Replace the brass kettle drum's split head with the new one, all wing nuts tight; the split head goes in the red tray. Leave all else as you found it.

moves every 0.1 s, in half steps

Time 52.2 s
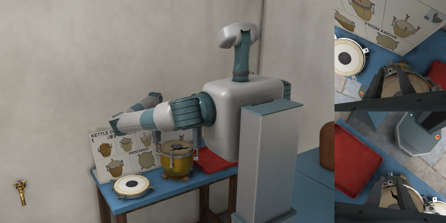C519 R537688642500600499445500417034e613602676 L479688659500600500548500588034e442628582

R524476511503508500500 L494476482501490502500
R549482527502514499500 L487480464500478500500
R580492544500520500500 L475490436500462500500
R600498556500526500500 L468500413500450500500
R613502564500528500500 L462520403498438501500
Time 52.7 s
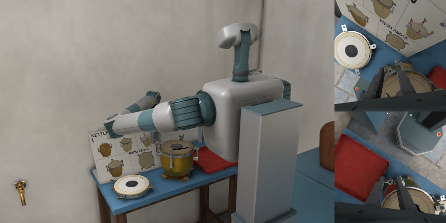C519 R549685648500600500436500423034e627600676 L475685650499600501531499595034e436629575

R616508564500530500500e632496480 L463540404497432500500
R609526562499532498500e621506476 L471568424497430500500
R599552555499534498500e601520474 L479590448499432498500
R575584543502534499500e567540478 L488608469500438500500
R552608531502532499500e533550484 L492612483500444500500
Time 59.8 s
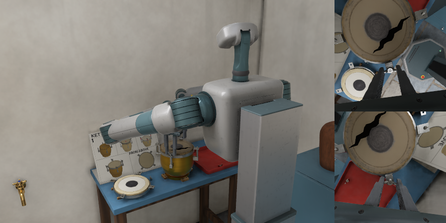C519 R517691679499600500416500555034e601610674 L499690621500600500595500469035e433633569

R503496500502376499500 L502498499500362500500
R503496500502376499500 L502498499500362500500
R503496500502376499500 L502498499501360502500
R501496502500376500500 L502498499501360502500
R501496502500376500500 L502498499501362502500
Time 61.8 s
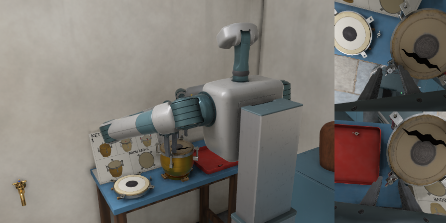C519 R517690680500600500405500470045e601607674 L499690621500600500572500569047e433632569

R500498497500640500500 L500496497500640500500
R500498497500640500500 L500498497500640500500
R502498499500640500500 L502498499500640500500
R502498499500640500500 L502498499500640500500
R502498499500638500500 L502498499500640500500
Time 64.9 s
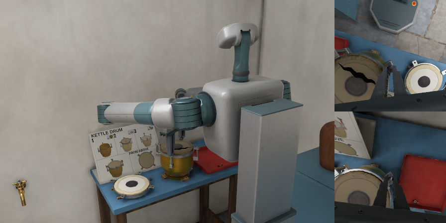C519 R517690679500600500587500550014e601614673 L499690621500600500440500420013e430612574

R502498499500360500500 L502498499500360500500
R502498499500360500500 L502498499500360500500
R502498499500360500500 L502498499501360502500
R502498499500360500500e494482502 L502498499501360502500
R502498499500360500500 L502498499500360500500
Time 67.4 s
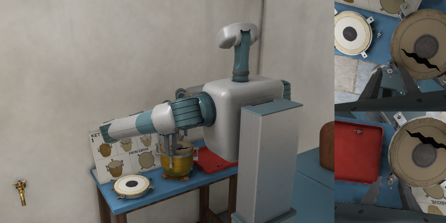C519 R517690679500600499407500463046e601607674 L499690621500600500572500570046e433632569

R500498497500628500500 L502498496500634500500
R502498499502630499500 L502498499500636500500
R502498499500632500500e496504498 L502498499500638500500e490460510
R502498499500632500500 L502498499500638500500
R502496499501632502500 L500498497500638500500
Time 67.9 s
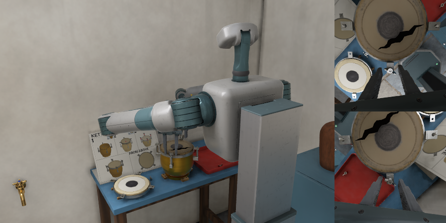C519 R517690680500600500417500556046e601608674 L499690621500600500597500476046e431624571

R500496497500632500500 L500498497499636498500
R500498497500632500500 L502496499499636498500
R500500497500632500500 L502498499499636498500
R502500499502632499500 L502498499500638500500
R502498499502632499500 L500498497500638500500
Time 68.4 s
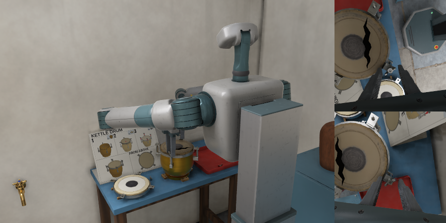C519 R517690680500600500501500600046e601611673 L499690621500600500530500405046e430618573

R502496499500632500500 L502496499500638500500e496468508
R503498498501632502500 L502498499500636500500
R503498498501632502500 L502498499500636500500
R503498498500630500500 L502498499500636500500
R500498497500630500500 L500498497500638500500
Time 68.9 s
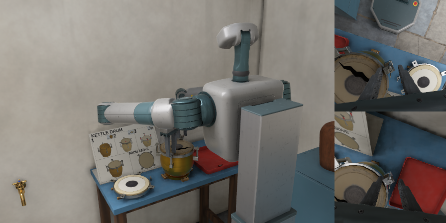C519 R517690680500600500584500555046e602614673 L499690621500600500434500425046e430612574

R499498498500632500500 L500498497500638500500
R500500497502632499500 L500498497498638501500e503472510
R502498499500632500500 L502498499498636501500
R502498499500632500500 L502498499498636501500
R503498498500632500500 L502498499500636500500
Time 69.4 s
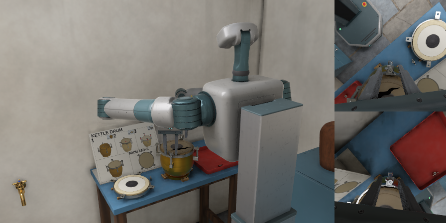C519 R517690680500600500592500460046e602617672 L499690621499600500402499517046e430606576

R502498499500624500500e495512497 L502498499500630500500
R500498497500588500500 L500498497500592500500
L500498497500548500500
hold
hold
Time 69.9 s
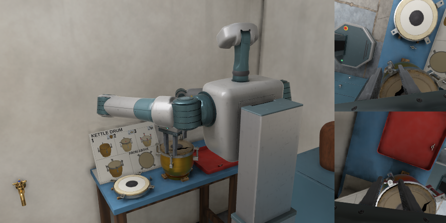C519 R517690679500600500563500422046e602619672 L499690621500600500423500563046e430603576

L502498499500500500500
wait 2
R502496499500486500481 L502498499500484500481
R502496499500466500500 L500498497500464500500e500502500
R502498499500432500500 L500498497500428500500
R502498499500402500500 L500498497500398500500
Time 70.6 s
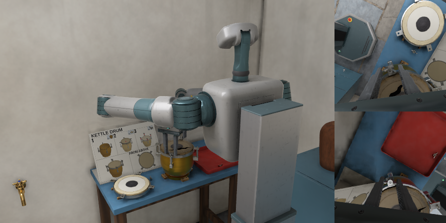C519 R517690680500600500580500440034e602618672 L499690621500600500409500540046e430604576

R502496499500382500500 L502498499500378500500
R502496499500376500490 L502500499500370500500
R502496499500374500500 L502498499500366500500
R502496499500372500500 L500500497500366500500e501524494
R502496499501372502500 L502498499501366502500
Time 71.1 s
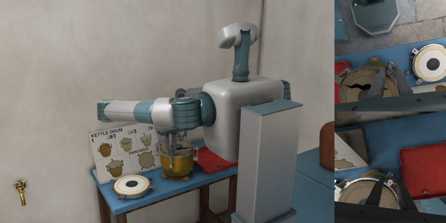C519 R517690680500600500596500528034e601615673 L499690621500600500415500447027e429609575

R502496499501372502500 L502498499501366502500
R502496499501372502500 L503498498500366500500
R502496499500372500500 L503498498500366500500
R502496499500372500500 L500498497500366500500e503526495
R502496499500372500500 L502498499500366500500
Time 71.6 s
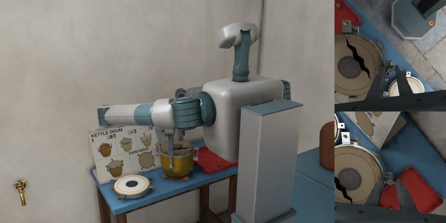C519 R517690679500600500532500595034e601612673 L499690621500600499499499400027e430615574

R502496499500372500500 L500498497501366502500
R502496499500372500500 L500498497501366502500
R502496499500372500500 L500498497501366502500
R502496499500372500500 L502498499500366500500e502526493
R502496499500372500500 L502500499500366500500
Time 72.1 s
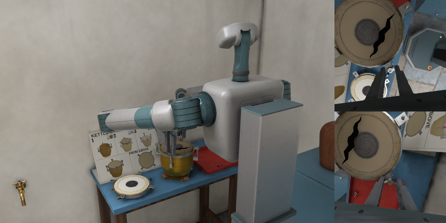C519 R517690679500600500441500581034e601610674 L499690621500600499583500445027e430621572

R502496499500372500500 L502500499500366500500
R502496499500372500500 L503498498501366502500
R502496499500372500500 L503498498501366502500
R502496499500372500500 L503498498501366502500
R502496499500372500500e490486500 L503498498500366500500
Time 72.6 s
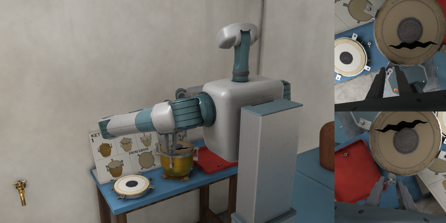C519 R517690679500600500400500499034e601608674 L499690621500600500591500540027e432627571

R502496499500372500500 L503498498500366500500
R502496499500380500500 L502498499500374500500
R502496499500416500500 L503500498500410500500e506520495
R502496499501456502500
hold
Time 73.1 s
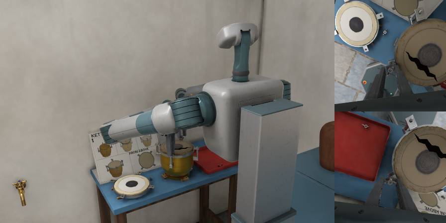C519 R517690679500600499421500439034e601606674 L499690621500600500546500589027e433633569

L502498499
hold
R502496499500500500500
R502496499500508500512 L502498499501508502519
R502496499500522500500 L502498499503522500500
R502498499500550500500 L502498499502552499500
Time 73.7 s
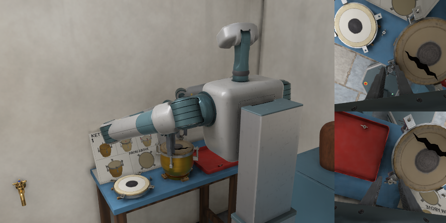C519 R517690680500600500417500444046e601606674 L499690621500600500551500586027e433633569

R500500497500582500500 L500498497500588500500
R500500497500608500500 L500498497500614500500
R500498497500622500500 L502498499500628500500
R502498499500626500500 L502498499500632500500
R503498498500628500500 L502498499500634500500
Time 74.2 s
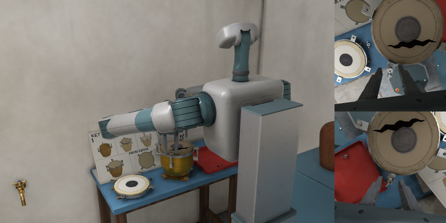C519 R517690680500600500402500522046e601608674 L499690621500600500599500517046e432627570

R503498498500628500500 L500498497500634500500
R500498497500626500500 L500498497500634500500e492462509
R500498497500626500500 L500498497500634500500
R502498499500626500500 L502498499500634500500
R502498499500628500500e496506498 L502498499500634500500
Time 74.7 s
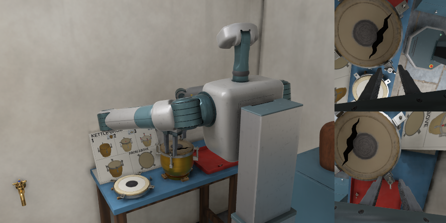C519 R517690679500600500461500592046e601610674 L499690621500600500567500426046e430620572

R502498499500628500500 L502498499499634498500
R502498499502628499500 L500498497500634500500
R500498497502626499500 L500498497500634500500
R500498497500626500500 L502498499500634500500
R500498497501626502500 L502498499498634501500
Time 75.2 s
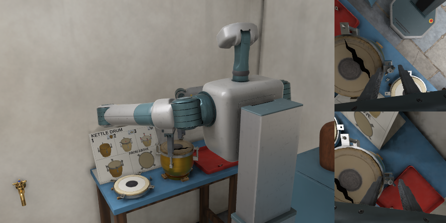C519 R517690679500600500552500585046e601612673 L499690621500600500474500403046e429614574

R503498498500628500500 L502498499498634501500
R503498498500628500500 L502500499500634500500
R502498499500628500500 L502498499500634500500e498468507
R502498499502626499500 L500500497500634500500
R502498499502626499500 L500498497500634500500
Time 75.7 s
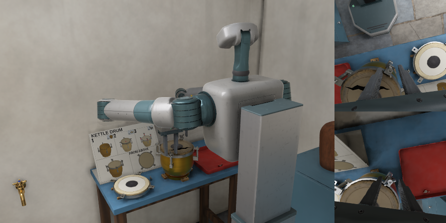C519 R517690679500600500600500507046e602615673 L499690621500600500405500470046e429608575

R502498499500626500500 L500498497500634500500
R500498497500628500500 L502498499500634500500
R500498497500628500500 L502498499500634500500
R500498497502604499500 L502498499498610501500
R502498499500564500500 L499498498498568501500
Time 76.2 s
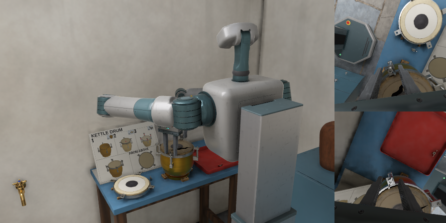C519 R517690680500600500569500428046e602619672 L499690621500600500419500558046e430603576

L502498499
hold
hold
hold
L500498497502484499500
L500498497502464499500
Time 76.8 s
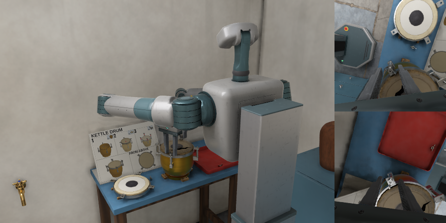C519 R517690680500600499564500423046e602619672 L499690621500600500422500562046e430603577

L500498497500426500500
L502498499500396500500e502516499
L502498499500374500500
L502498499501366502500
L500498497500364500500
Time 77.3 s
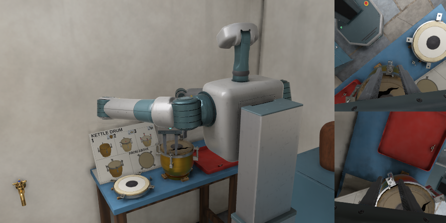C519 R517690680500600499564499423046e602619672 L499690621500600500400500494046e429606576

L500500497500364500500
L502500499500364500500
L503500498500364500500e503524498
Re493494501 L502498499500362500500
L502498499500362500500
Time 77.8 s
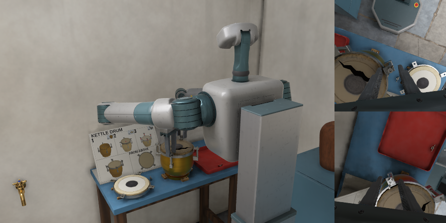C519 R517690679500600499564499423046e602619672 L499690621500600500453500412046e430612574

L500498497500362500500
L502498499501372502500
L500498497501410502500
L502498499500452500500
L502498499500484500500
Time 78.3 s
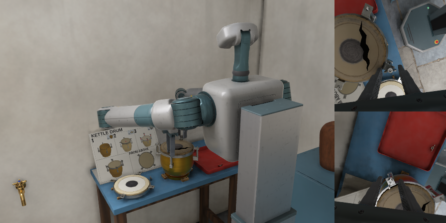C519 R517690679500600499564499423046e602618672 L499690621500600500531500405046e430617573

hold
hold
hold
R500498497502484499460 L502500496500490500481
R500498497500464500460 L503500498500478500500
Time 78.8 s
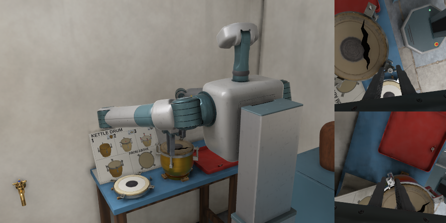C519 R517690679500600500568500426014e602618672 L499690621500600499535500406035e430617573

R500498497500426500474 L502500499500454500500
R502498499500394500500 L502500499500436500500
R502498499500372500500 L502500499500422500500
R502498499500364500500 L502500499500416500490
R502498499500362500500 L502500499500414500500
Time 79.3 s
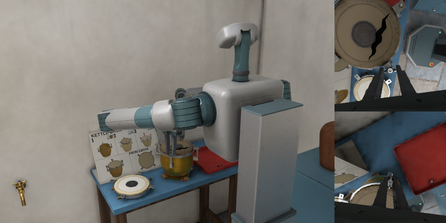C519 R517690679501600500600499499014e601616672 L499690621500600499576499435035e430620572

R502498499500362500500 L502500499500414500500e502516496
R502496499500362500500 L502500499500414500500
R502496499500362500500 L502500499501414502500
R502496499500362500500 L502500499501414502500
R502496499500362500500 L502500499501414502500
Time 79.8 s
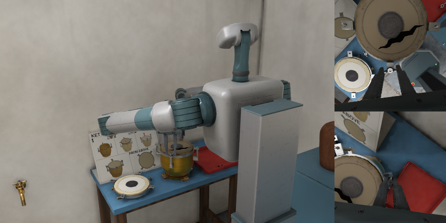C519 R517690679500600500552499585014e601613673 L499690621500600499600499493035e431624571

R502496499500360500500 L502500499501416502500
R502496499500360500500 L502500499501416502500
R502496499500362500500 L502500499501416502500
R502496499500362500500 L502500499500414500500
R502496499500362500500 L502500499500414500500e505518496
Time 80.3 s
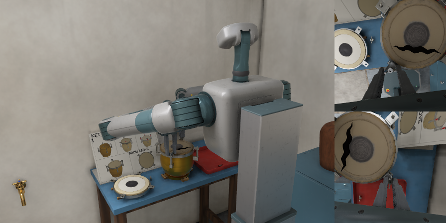C519 R517690679500600500453499588014e601610674 L499690621501600500584500554035e432629570

R502496499500360500500 L502500499500414500500
R502496499500362500500 L502500499500414500500
R502496499500362500500 L502500499500414500500
R502496499500362500500 L502500499500414500500
R502496499500360500500e490486500 L502500499500416500500
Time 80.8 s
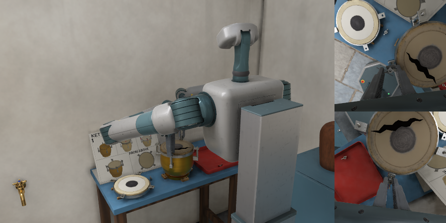C519 R517690679499600500400499505014e601608674 L499690621501600500535500594035e433633569

R502496499502360499500 L502500499500416500500
R502496499502368499500 L502500499500420500500
R502496499502408499500 L502500499500442500500
R502496499500452500500
hold
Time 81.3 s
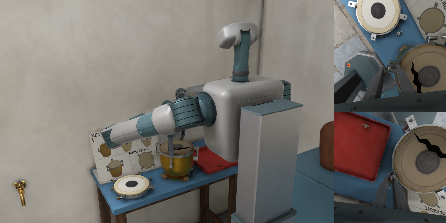C519 R517690679500600500421500438014e601606674 L499690621501600500492500600035e435638568

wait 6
R502494499
hold
hold
R502494499500524500532 L502500499500516500511
R502494499500554500500 L502500499500538500500
R502496499500590500500 L502500499500576500500
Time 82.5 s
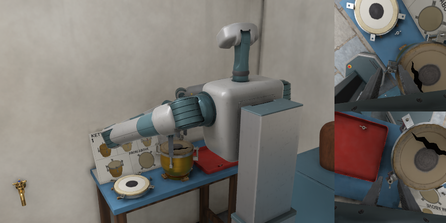C519 R517689680500600499415499448046e601606674 L499690621501600500500500600046e435637568

R502500499502616499500 L500498497500608500500
R502500499502632499500 L500498497500630500500e486458511
R502500496500638500500 L500498497500638500500
R503500498500640500500 L502498499500640500500
R502498499500640500500 L502498499500640500500
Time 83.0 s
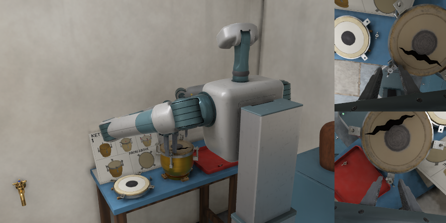C519 R517689680500600500408500538046e601608674 L499690621500600500579500561046e432630570

R502498499500640500500e496506498 L502498499500640500500
R500498497500640500500 L502498499502640499500
R500498497500640500500 L500498497499640498500
R500498497500640500500 L500498497499640498500
R502500499501640502500 L500498497500640500500
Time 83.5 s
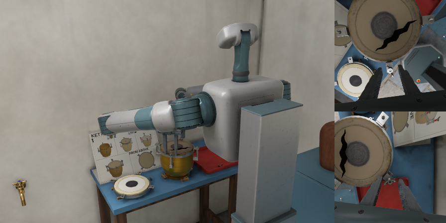C519 R517689680500600500487500599046e601610674 L499690621500600499593500462046e431623572

R502498499501640502500 L502498499500638500500e495464509
R503498498500640500500 L503498498500638500500
R502498496500640500500 L502496499500640500500
R502500499500640500500 L502498499499640498500
R502500499502640499500 L500498497499640498500
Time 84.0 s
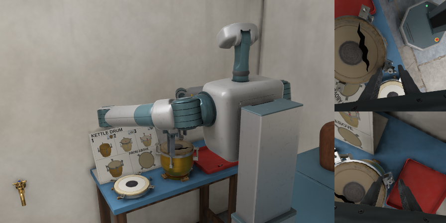C519 R517690680500600500579500561046e602613673 L499690621500600500514500401046e430616574

R502498499502640499500 L502498499500640500500
R500498497500640500500 L502498499500640500500
R500498497500640500500 L502500499500640500500e500468510
R502498499500640500500 L502498499500640500500
R502498499500640500500 L500498497500640500500
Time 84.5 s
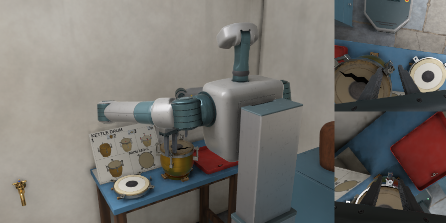C519 R517689680500600500593500462046e602617672 L499690621500600500422500438046e429609575

R502498499500632500500e495512497 L500498497500632500500
R500498497500594500500 L500498497500594500500
hold
R500498497500516500500
hold
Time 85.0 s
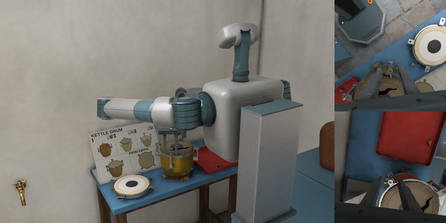C519 R517689680500600500553500415046e602618672 L499690621500600500400500495046e429606576

hold
L502498499500500500500
hold
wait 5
R502500499500486500481 L502500499500484500460
R502500499500468500500 L502500499500462500460
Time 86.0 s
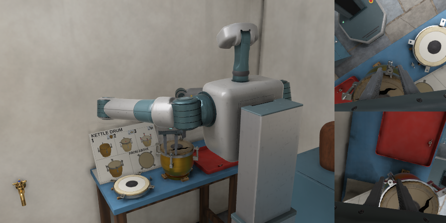C519 R517690680500600499555500416035e602618672 L499690621500600500400500493044e429606576

R502498499500436500500 L502498499500426500460
R502498499500408500500 L500498497500394500486
R502498499500388500500 L500498497500372500500
R502498499500380500490 L500498497500364500500
R502498499500378500500 L500498497500362500500e505526496
